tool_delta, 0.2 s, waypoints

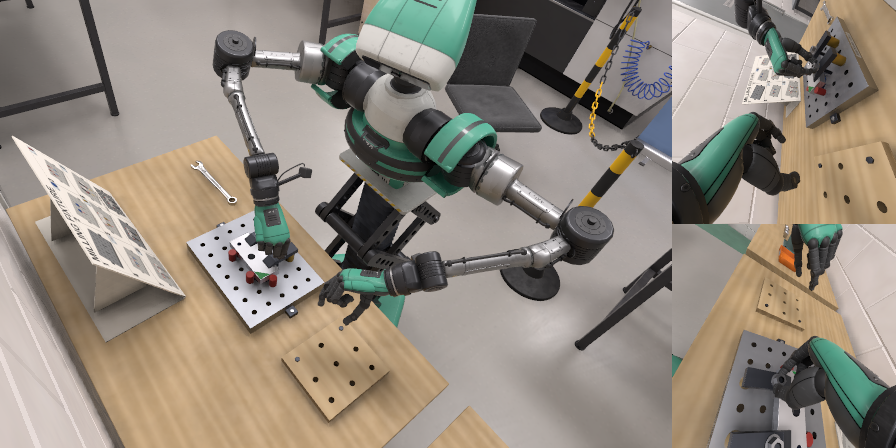R -17 879 663, 1 100 3, 36 3 -93, 4, tips 14 33 124, 16 59 125, 7 44 66, -9 41 58, -21 40 53. L 117 819 476, -42 82 -39, 86 22 -46, 32, tips 15 -14 124, 15 -79 125, 6 -44 74, -10 -40 66, -21 -39 60. Base. Camera 970, 11 75 65, 99 -14 0

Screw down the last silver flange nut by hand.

R498499502500500539496t503521492i503481492m500500498r499501499l500501499 L500500501500500500499t500499500i500500500m500500500r500500500l500500500 B500500500
